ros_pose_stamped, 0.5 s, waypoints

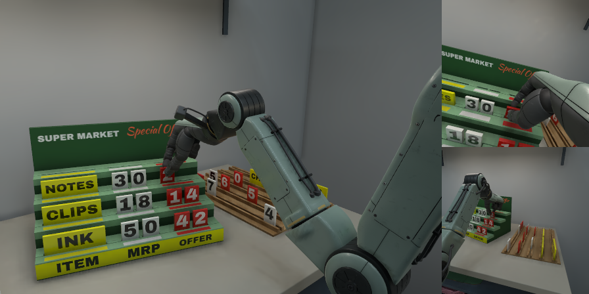R 609 246 146, 28 40 -88, 96 -10 25, 2, tips 20 42 148, 22 72 151, 8 54 77, -14 51 68. Base. Camera -169 424 416, 90 -35 -27, -36 -93 3
pose: {position: {x: 0.6090, y: 0.2456, z: 0.1460}, orientation: {x: -0.702, y: -0.667, z: -0.243, w: 0.050}}
gripper: {position: 0.0019}
thumb: {thumb_x: 0.0198, thumb_y: 0.0421, thumb_z: 0.1483}
index: {index_x: 0.0221, index_y: 0.0719, index_z: 0.1505}
middle: {middle_x: 0.0083, middle_y: 0.0544, middle_z: 0.0767}
ring: {ring_x: -0.0139, ring_y: 0.0512, ring_z: 0.0685}
base: {forward: 0.0000, left: 0.0000, turn_left: 0.000}

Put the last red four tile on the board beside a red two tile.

pose: {position: {x: 0.6242, y: 0.2125, z: 0.1755}, orientation: {x: -0.767, y: -0.604, z: -0.212, w: 0.041}}
gripper: {position: 0.0105}
thumb: {thumb_x: 0.0198, thumb_y: 0.0350, thumb_z: 0.1483}
index: {index_x: 0.0207, index_y: 0.0766, index_z: 0.1495}
middle: {middle_x: 0.0083, middle_y: 0.0523, middle_z: 0.0883}
ring: {ring_x: -0.0138, ring_y: 0.0487, ring_z: 0.0787}
base: {forward: -0.0001, left: 0.0000, turn_left: 0.000}
